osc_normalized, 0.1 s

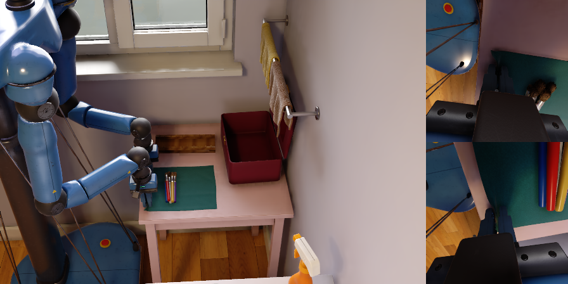R 319 -49 13, 6 0 -100, 100 1 6, 10. L 319 106 13, 6 -1 -100, 100 0 6, 7. Base. Camera 495 -1392 1468, 4 75 -66, 100 -5 0

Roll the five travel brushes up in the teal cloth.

[0.000, 0.000, 0.000, 0.003, 0.003, -0.001, 0.79, -0.001, -0.002, 0.000, 0.000, 0.000, 0.000, 0.86, 0.000, 0.000, 0.000]
